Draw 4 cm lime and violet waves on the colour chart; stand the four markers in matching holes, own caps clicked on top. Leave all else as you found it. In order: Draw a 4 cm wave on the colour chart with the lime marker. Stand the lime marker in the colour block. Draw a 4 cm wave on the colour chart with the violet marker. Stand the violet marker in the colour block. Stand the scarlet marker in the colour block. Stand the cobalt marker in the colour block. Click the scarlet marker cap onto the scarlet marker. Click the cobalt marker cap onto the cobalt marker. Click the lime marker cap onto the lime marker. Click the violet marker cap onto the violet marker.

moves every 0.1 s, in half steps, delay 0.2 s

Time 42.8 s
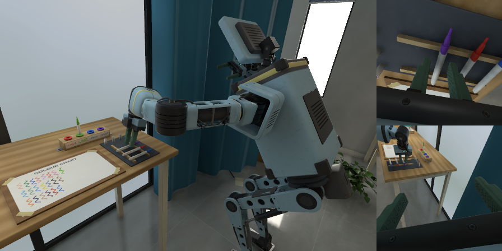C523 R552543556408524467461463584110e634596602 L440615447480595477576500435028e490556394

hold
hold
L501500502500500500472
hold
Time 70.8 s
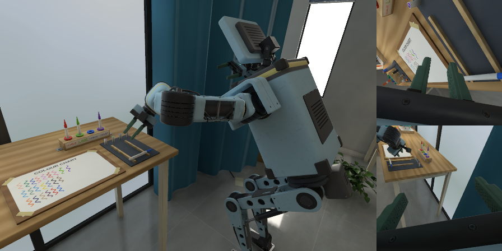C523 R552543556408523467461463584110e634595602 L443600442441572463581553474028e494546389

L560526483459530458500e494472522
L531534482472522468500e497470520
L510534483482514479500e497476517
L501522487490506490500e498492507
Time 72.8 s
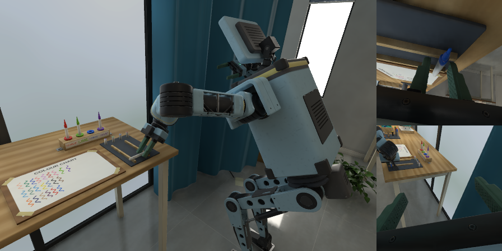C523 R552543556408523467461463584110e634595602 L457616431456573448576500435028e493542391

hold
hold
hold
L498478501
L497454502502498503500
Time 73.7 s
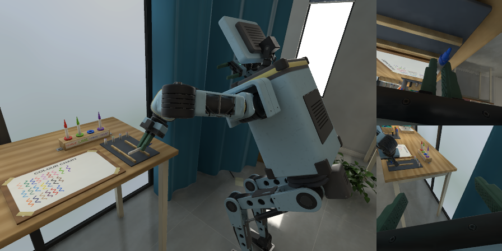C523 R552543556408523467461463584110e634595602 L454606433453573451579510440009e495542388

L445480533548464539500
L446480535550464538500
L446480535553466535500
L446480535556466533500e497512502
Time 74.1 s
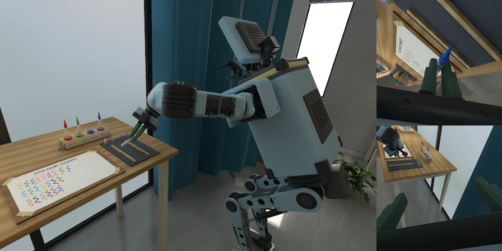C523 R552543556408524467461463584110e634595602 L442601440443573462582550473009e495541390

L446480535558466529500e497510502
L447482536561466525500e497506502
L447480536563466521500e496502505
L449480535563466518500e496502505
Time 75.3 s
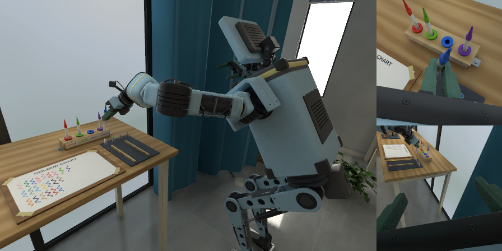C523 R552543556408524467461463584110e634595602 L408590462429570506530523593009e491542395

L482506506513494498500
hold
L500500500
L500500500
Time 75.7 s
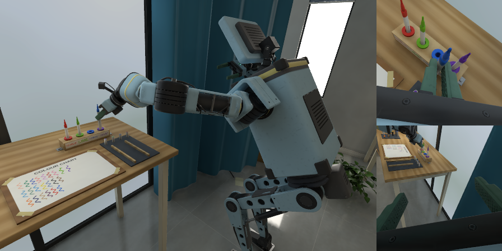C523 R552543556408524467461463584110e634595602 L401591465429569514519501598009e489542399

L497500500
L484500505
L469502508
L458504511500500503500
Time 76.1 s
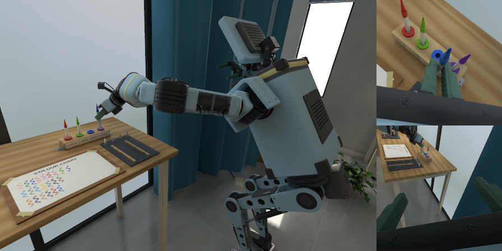C523 R552543556408523467461463584110e634595602 L400591465429569514519500598009e489541400

L454506511
L460508510
L470510507
L482512503
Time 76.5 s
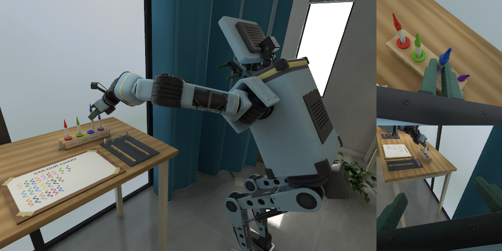C523 R552543556408524467461463584110e634595602 L390592468429569513519501598009e485540409

L493512500
L497516500
L500522500
L500528500
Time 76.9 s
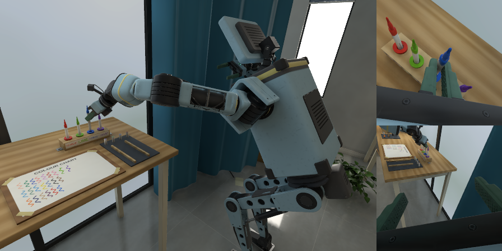C523 R552543556408523467461463584110e634595602 L388595468428568514519501598009e484541411

L500534500
L500532500
L500526500
L500518500
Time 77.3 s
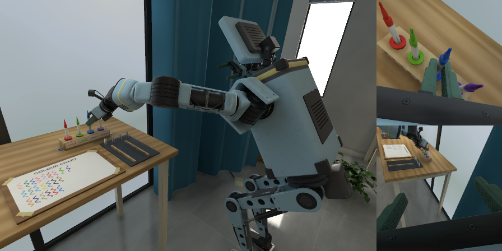C523 R552543556408524467461463584110e634595602 L388602468428568513519501598009e484543412

L500514500
hold
hold
hold
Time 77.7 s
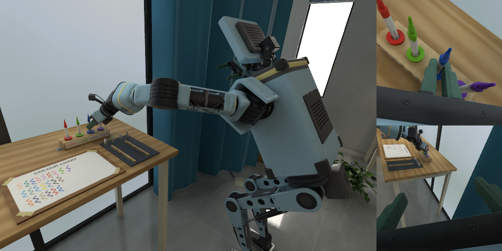C523 R552543556408523467461463584110e634595602 L388604468428568513519501598009e483544413

L500502500499500498519
hold
hold
hold
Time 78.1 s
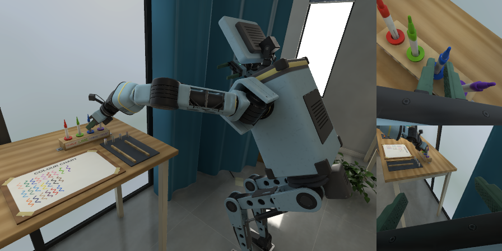C523 R552543556408523467461463584110e634595602 L388605468429569513519501598023e483544413

L503496500
L518482497
L535468494e515498457
L558460495500494500497e521494447
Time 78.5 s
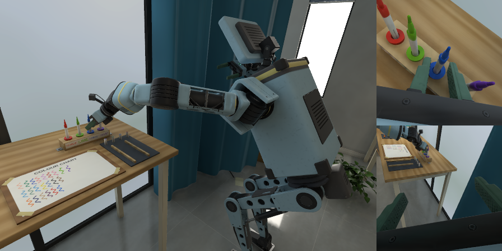C523 R552543556408524467460463584110e634595602 L389603468429569513519501598028e484543411

L579462499500486500500e520490456
L600472511500474500500e512488476
L614484520502462499500
L616500529502456499500
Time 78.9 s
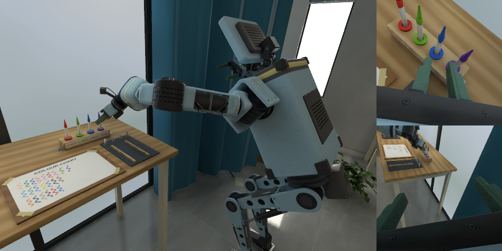C523 R552543556408523467460463584110e634595602 L406595468427569506509501600025e488542402

L612518534499452498500
L597542538499450498500
L574562537500452500500
L539562523500466500500
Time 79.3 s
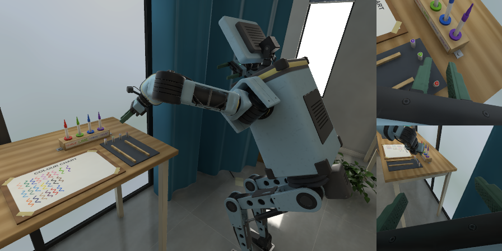C523 R552543556408524467461463584110e634595602 L428597475429569485479500598025e486537409

L512550509500480497500
L502530499500490497500
hold
hold
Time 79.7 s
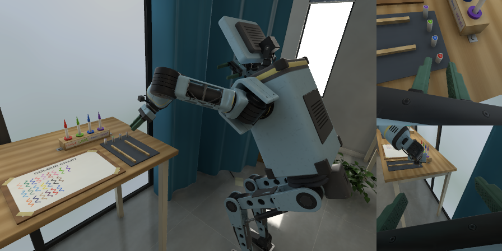C523 R552543556408524467461463584110e634595602 L435609478435569469458500591025e482537426

hold
L489508498
L478518494
L474524492
L476524491e497518492
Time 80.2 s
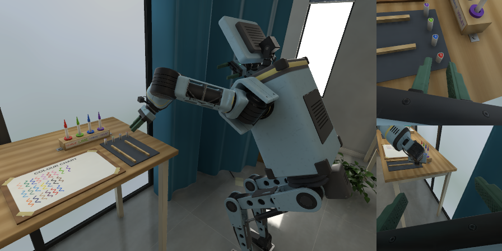C523 R552543556408523467461463584110e634595602 L434610478435569469457500590025e482539426

L481518491
L488514494
L493508498
hold
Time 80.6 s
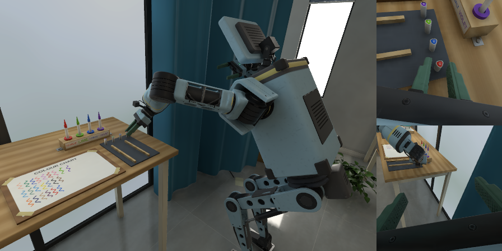C523 R552543556408524467461463584110e634595602 L429615476435569469457500590025e481542426

hold
L500498500502500499475
hold
L500500500
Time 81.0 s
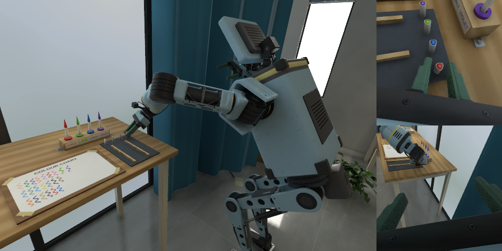C523 R552543556408523467461463584110e634595602 L428616476435570469457500591024e481542426

hold
hold
hold
L500478500
L500456500500502500500
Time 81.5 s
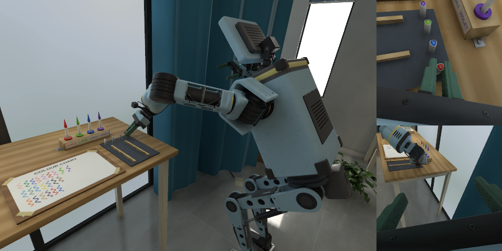C523 R552543556408523467461463584110e634595602 L428616476435570470457500590010e481542426

L494436495500504500500
L482428486500504500500
L457432472500512500500
L435442456500518500500
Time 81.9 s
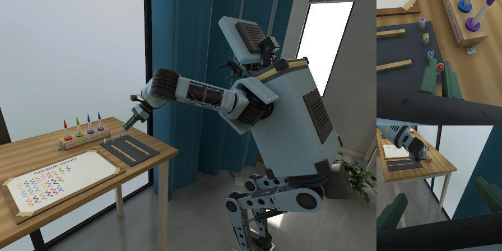C523 R552543556408523467461463584110e634595602 L426603475434570471460500592010e483537421

L421448446500522500500
L416452443500526500500e515514439
L415454441498526501500e516518444
L415456441498526501500
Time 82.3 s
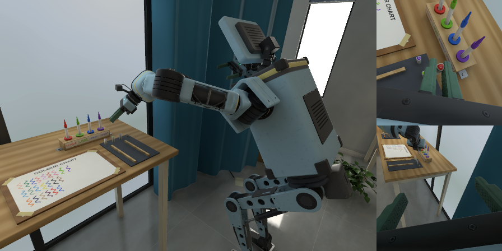C523 R552543556408523467460463584110e634595602 L413592465431570480473500596010e486536411

L419458448500524500500
L428464456501522502500
L440476469501516502500
L457490482500510500500
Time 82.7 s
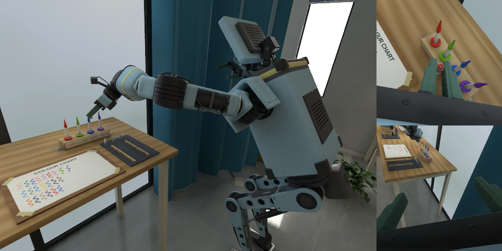C523 R552543556408523467461463584110e634595602 L394583453429570493491500600010e488539403

L476498495498506501500
hold
hold
hold
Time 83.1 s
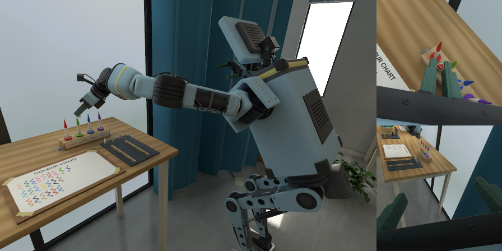C523 R552543556408524467461463584110e634595602 L387581450428570498498501600010e488539404

L482500499
L462502498
L448504501
L443504497
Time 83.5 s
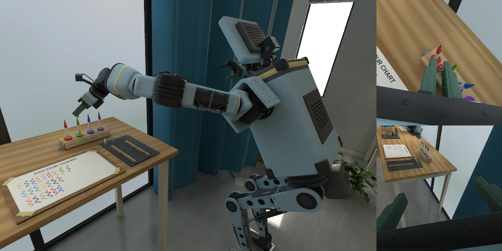C523 R552543556408523467461463584110e634595602 L384581449428570498498501600010e487539405

L452504498
L464506499
L479508498
L490512500
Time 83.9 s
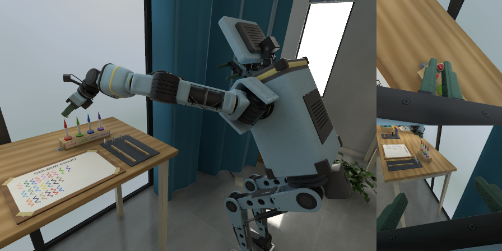C523 R552543556408524467461463584110e634595602 L372583449429570498498501600010e482541419

L497518500
L499522498
L499524498
L500524500
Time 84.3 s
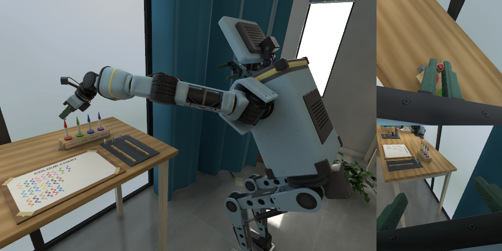C523 R552543556408524467461463584110e634595602 L371585449428570498498501600010e482542421

L500522500
L500520500
L500518500
L502524499
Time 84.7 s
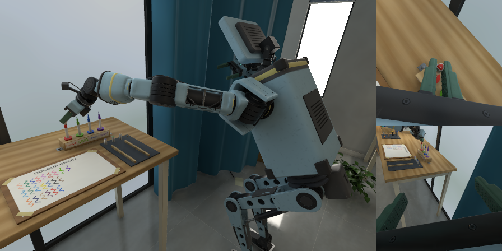C523 R552543556408523467461463584110e634595602 L371590449428569498498501600010e481544421

L500524497
L499524496
hold
hold
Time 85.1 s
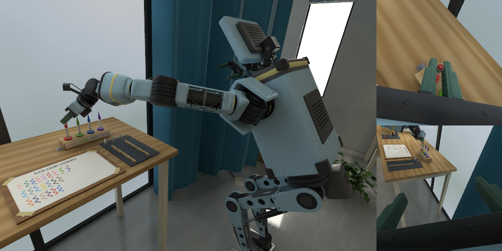C523 R553543556408523467461463584110e634595602 L371591449427568499498500600010e482544420

L500512497
L500504497499498496516
L499502498
L500502500500500497500
hold
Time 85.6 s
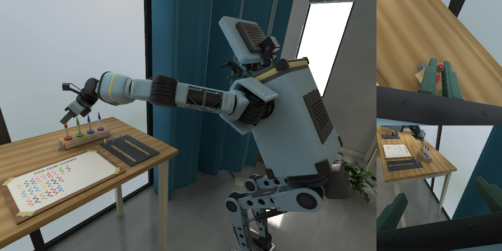C523 R552543556408524467461463584110e634595602 L371591449428569498497500600017e481544421

L504496499
L517482500e509494471
L536468501e511484455
L559466509500496500500
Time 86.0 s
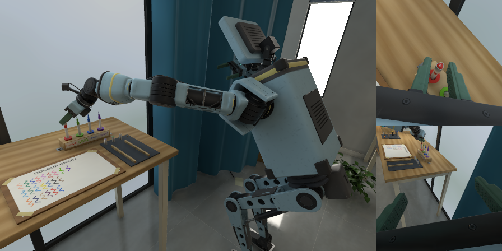C523 R552543556408524467461463584110e634595602 L372590449429570498498500600026e482543418

L579478519500490500500
L594504533500482500500
L602526544500476500500
L605538549499476498500
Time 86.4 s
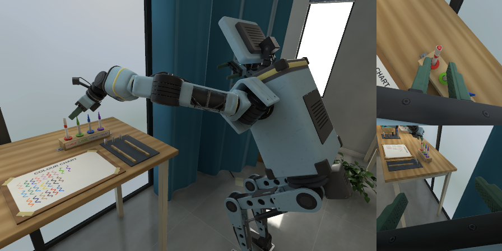C523 R552543556408523467460463584110e634595603 L386584452428570495493500600026e486538407

L605544549499476498500e497498510
L604550548502476499500
L600556546502476499500
L592558541499478498500
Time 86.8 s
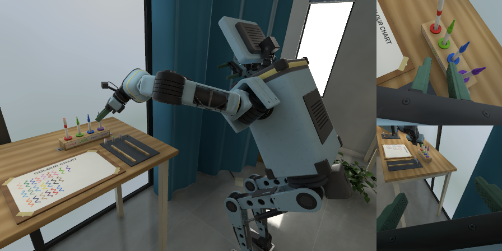C523 R552543556408523467461463584110e634595602 L409592462430569482475500597026e486538408

L582558537499480498500
L551554522499484498500
L522546509499490498500
L506526501
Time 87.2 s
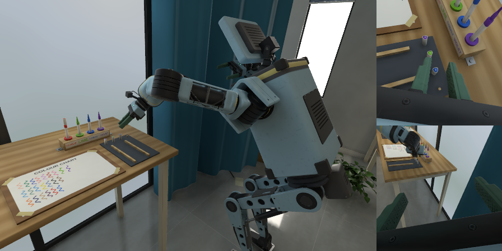C523 R552543556408524467461463584110e634595602 L428604471434569472461499592026e483537418

hold
L500502500
hold
hold
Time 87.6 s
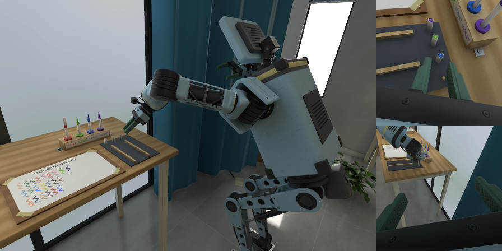C523 R552543556408523467461463584110e634595602 L429609471435570470458500591026e483538420

hold
L490510497500498500500
L480520493
L475524489
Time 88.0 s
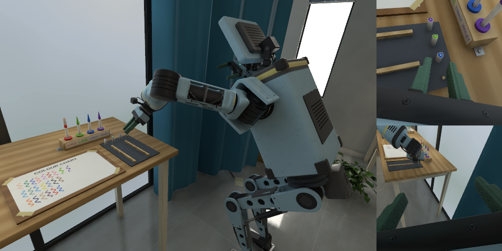C523 R552543556408523467461463584110e634595602 L429609471435570470458500591026e483538420

L476522491
L481520491
L486514495
L492508496e499508496
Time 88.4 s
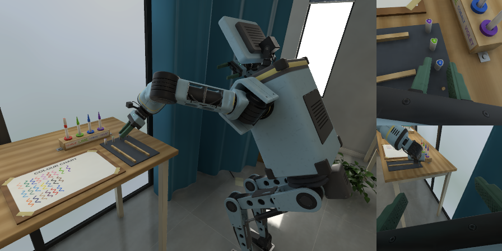C523 R552543556408524467461463584110e634595602 L423615469435570469457500590026e482541421

Le499508496
hold
L501498502500500500474
hold
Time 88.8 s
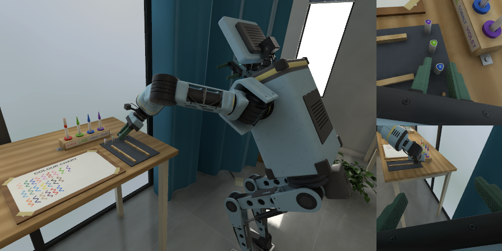C523 R552543556408524467461463584110e634595603 L422616468435570469457500590026e482542421

L500500500
hold
hold
hold
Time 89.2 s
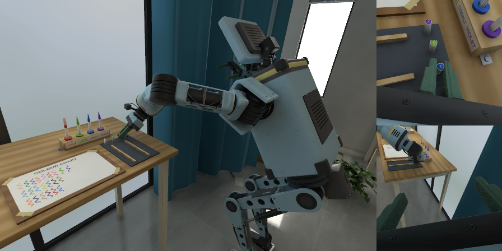C523 R552543556408523467461463584110e634595603 L422616468435570469457500590010e482542421

L500478500
L500454500
L496434501501504502500
L486424498500510500500
L468416496500522500500
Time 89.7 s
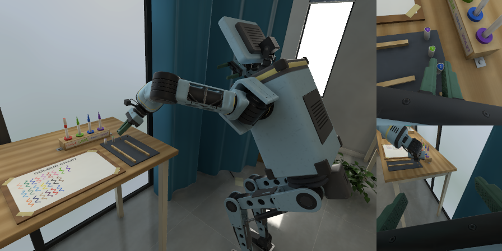C523 R552543556408523467461463584110e634595603 L422607469435569470458500591010e483539418

L452414498500534500500
L443418497500540500500
L442428498500542500500e512502462
L447452499500532500500e506504478
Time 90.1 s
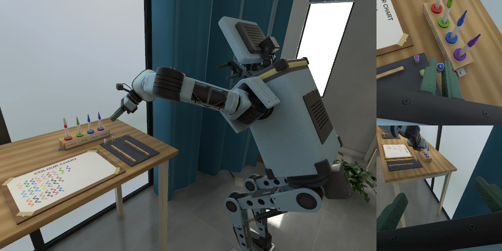C523 R552543556408523467460463584110e634595603 L412588468430570486480500598010e487535409

L459476498498520501500e503504490
L477490499498510501500
hold
hold
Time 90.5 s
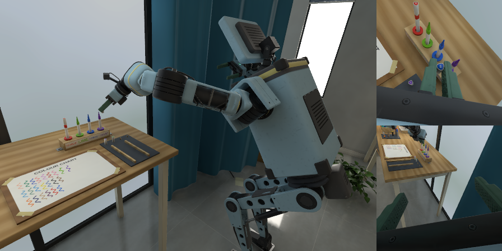C523 R552543556408523467461463584110e634595602 L403581468429570497497501600010e487536406

hold
L481500501
L461502501
L447504502500502500500
L441504501
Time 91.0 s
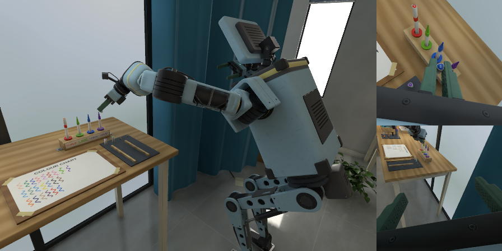C523 R552543556408523467461463584110e634595602 L401581468429570497497501600010e487535409

L448504501
L464506502
L480508500500500500500
L490510500
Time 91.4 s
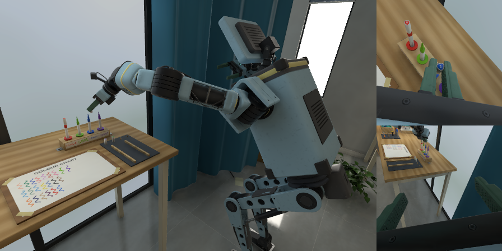C523 R552543556408524467461463584110e634595602 L389583468429570498498501600010e484536417

L496516501
L498522501
L500526500
L500524500
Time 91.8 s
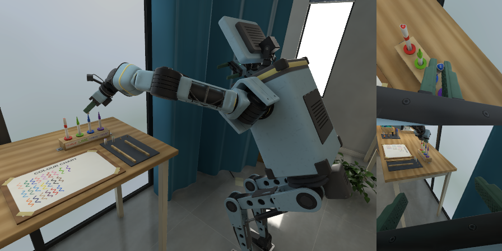C523 R552543556408524467461463584110e634595602 L387585468429570498498501600010e484537418

L502522499
L500520500
L500520500
L500524500
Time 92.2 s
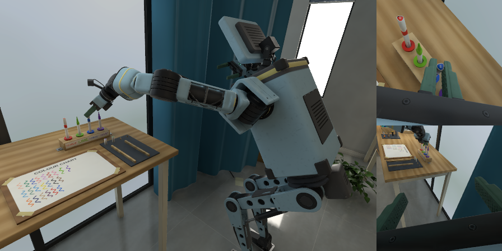C523 R552543556408524467461463584110e634595602 L387590468429570498498501600010e483538418

L499526498
hold
hold
L498514497
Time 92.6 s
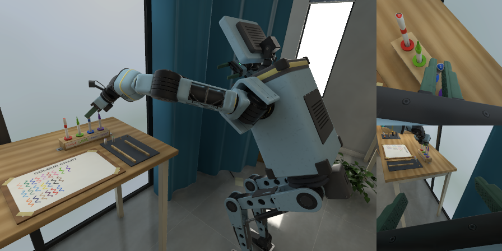C523 R553543556408523467461463584110e634595602 L387591469427569498498500600010e483539418

L499504496499500496516
L498502497
hold
hold
L506496501
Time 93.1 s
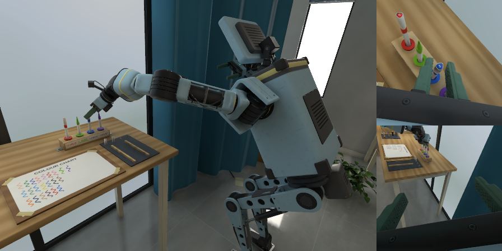C523 R552543556408524467461463584110e634595602 L387591468429570498498501600026e483538419

L518482501
L537470500500498500500
L560478498500490500500e513494461
L581504495500482500500e510502463
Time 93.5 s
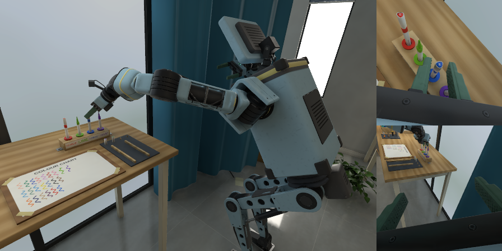C523 R552543556408524467460463584110e634595602 L390588468429570498498501600026e484536415

L590540494500472500500e506502478
L593568491500464500500
L592580490500462500500
L582576490500464500500
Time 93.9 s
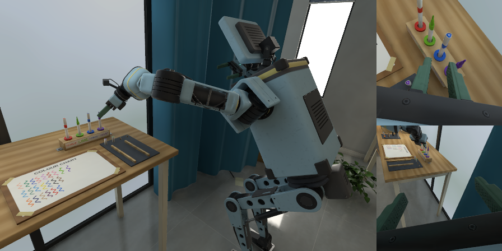C523 R552543556408523467460463584110e634595602 L408592467430570487482500598026e486537410

L553564488500472500500
L523548491500482500500
L507528492
hold
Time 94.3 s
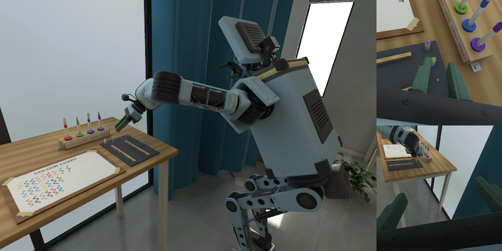C523 R552543556408523467461463584110e634595602 L422605465433569472461500592026e484539413

hold
L500500500500498500500
L498500501
hold
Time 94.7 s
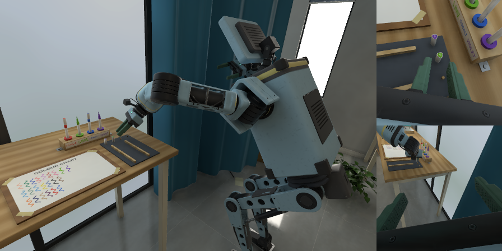C523 R552543556408523467461463584110e634595602 L423609464434569470458500591026e484540414

L500502500
L492510496
L481520491499500498500
L476526491
